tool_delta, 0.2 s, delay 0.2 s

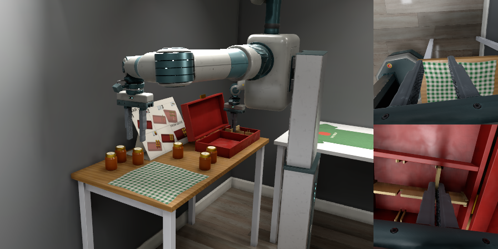R 305 638 2215, 0 100 0, -84 0 54, 4. L -183 400 1274, 0 100 0, -89 0 46, 46. Base. Camera 700, 0 26 96, 100 -1 0

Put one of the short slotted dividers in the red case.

R500500519500500500496 L500500500 B500500500
